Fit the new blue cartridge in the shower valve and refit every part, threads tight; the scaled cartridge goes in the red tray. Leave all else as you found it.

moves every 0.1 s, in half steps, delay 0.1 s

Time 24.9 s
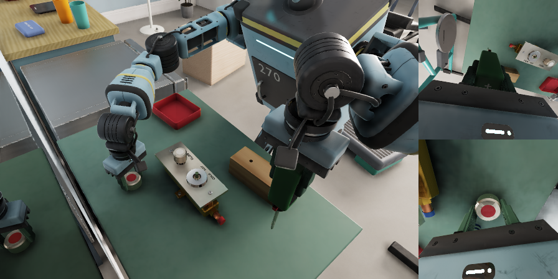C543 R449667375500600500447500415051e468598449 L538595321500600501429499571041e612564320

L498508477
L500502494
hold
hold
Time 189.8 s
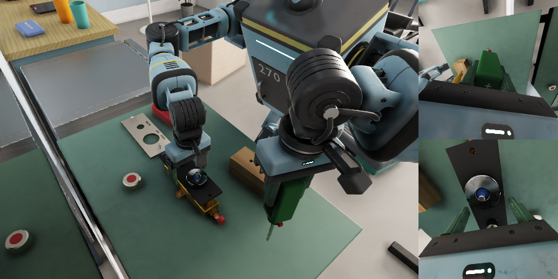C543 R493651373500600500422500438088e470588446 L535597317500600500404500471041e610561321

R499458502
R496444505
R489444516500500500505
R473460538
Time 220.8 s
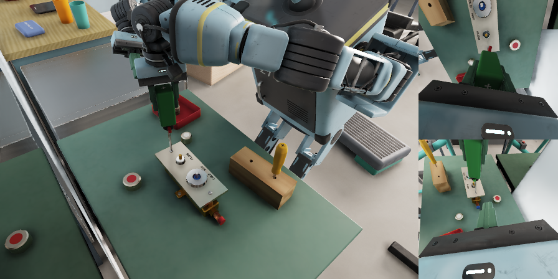C543 R454605424524555420417469454000e462591541 L476607392500600500404500471041e546555359

L499510502
hold
hold
hold
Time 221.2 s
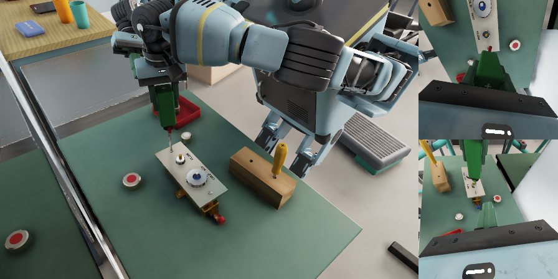C543 R454605424524555420417469454000e462592541 L476607392500600500404500471041e546555359

hold
L500512500e501500498
L500514500e501500498
L499518502
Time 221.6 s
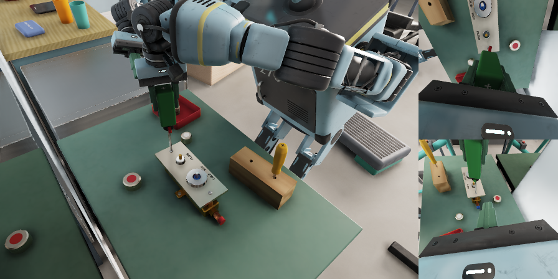C543 R454605424524555420417469454000e462592540 L476607392500600500405500470041e546555360

L499520502
L499524502
L498528499
L498530499
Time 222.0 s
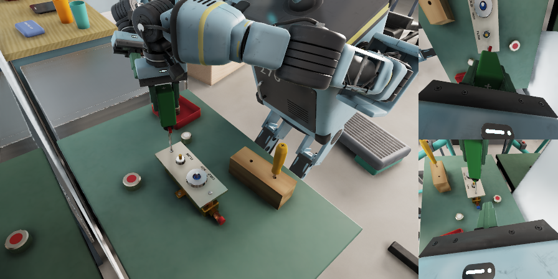C543 R454605424524555420417469454000e462592540 L476607392500600499405500469041e546554360

L498534501
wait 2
L498512501
L498488499502510501500
L500458500506532502500
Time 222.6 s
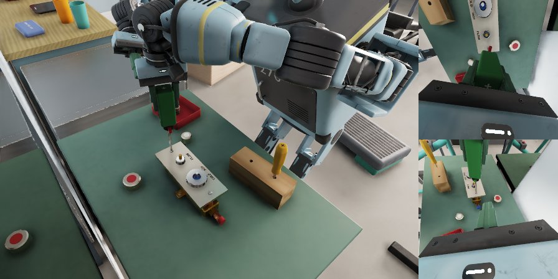C543 R454605424524555420417469454000e462592540 L476607392500600499405500470041e546555360

L502426499511558505500
L509396496516574509500e520476489
L522406489514580508500e525476484
R502504501501500498500 L525448478512580510500e523496469
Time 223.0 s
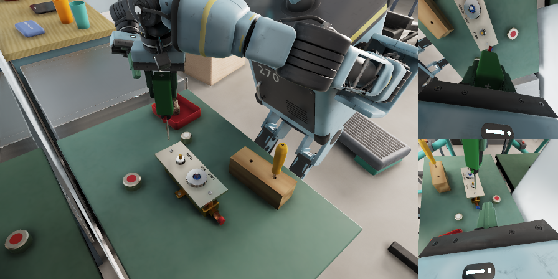C543 R454604424524555420417468454000e462591541 L478592391497600508401496513041e550551357

R499504496 L524456467513580512500e530504459
R514502481 L534466460513580514500e537512448
R534498466 L543474458510580517500e540516445
R556496449 L546484453509580521500e546524440
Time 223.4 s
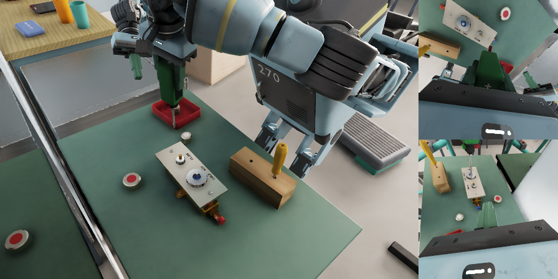C543 R455605422524554420417469454000e461592539 L483584385495598517422485560041e555553349

R570498434 L545496450511578522500e548530441
R574498427 L543504450510578524500
R575498425 L544508452508578525500
R576496428 L544512454507578529500
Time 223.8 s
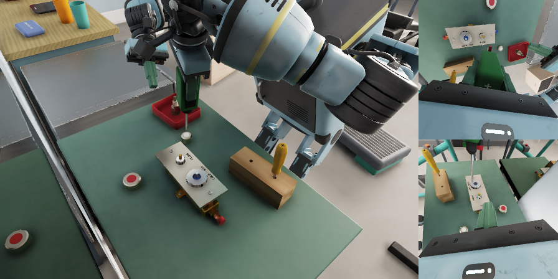C543 R471604407524555420417469454000e455592524 L494583373491595529480470593041e568561333

R576496428 L543514456506576531500
R576498428500502500500 L543520456505576533500
R574496427e487486405 L543522456507576533500e551546465
R574496427 L541526455507574535500e552546469
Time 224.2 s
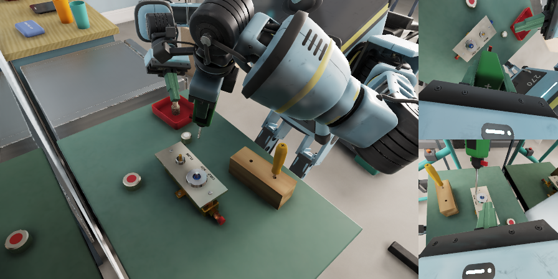C543 R486604393524555420417469454000e451591510 L502586364488592537534468588041e576570326

R576496428 L539528457504572538500e551552473
R576498430 L538534461503570540500e546552477
R571498433 L534538466504566538500e547550482
R556496447 L523530477504552532500
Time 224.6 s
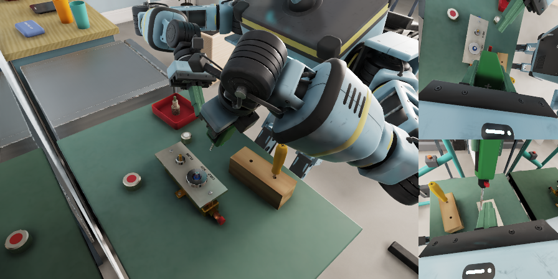C543 R503603378524555420417470454000e451589487 L511593355486587547582483555041e587581320

R539500463 L511526489502536523500
R520508472 L503514497501520513500
R511514476
R506514479 L500498500
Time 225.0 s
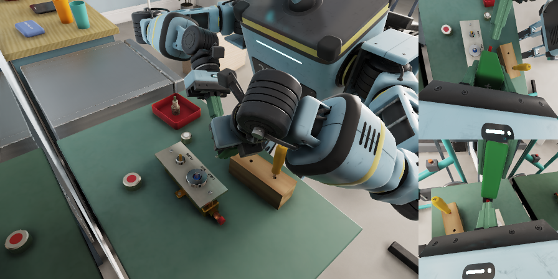C543 R513604367524555420416470454000e455589472 L515598351485584553596500528041e592588319

R504512485
R503508488
R503506490
R503506490
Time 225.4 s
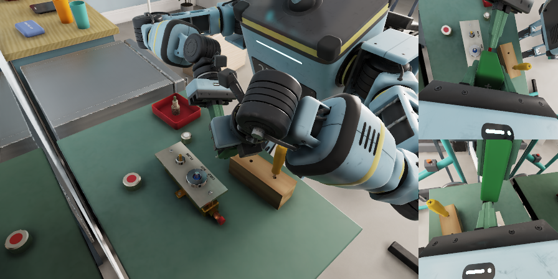C543 R514606364524555420416470454000e456590469 L515599351485584552596500528041e592588319

R503506490
hold
hold
hold
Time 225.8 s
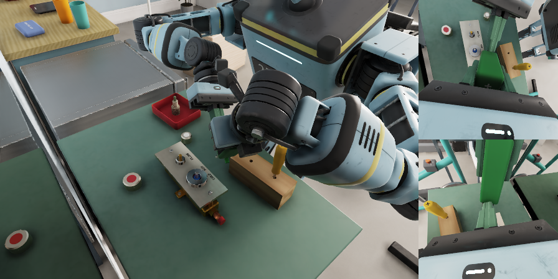C543 R514607363524555420416470454000e456591468 L515599351485584553596500528041e592588319

R497492512
R494484523 L501498502500498500500
R490476537 L507500510498486491500
R488476544501500502510 L513502520495470480500
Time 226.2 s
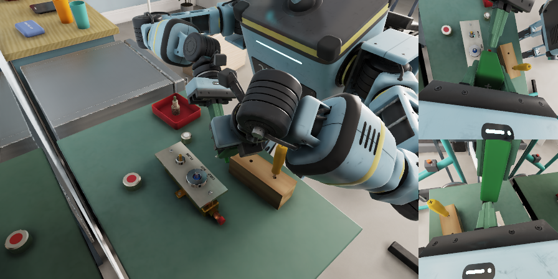C543 R513604367524555420416470454000e455589473 L515599352485584552595497533041e593587318

R486496542507500504508 L519504534492452469500
R485526539515500504514e492486527 L526506542490438462500
R478554548525500507500e491490531 L527508545490432462500
R471568560532502511522e494488529 L527508545489428464500
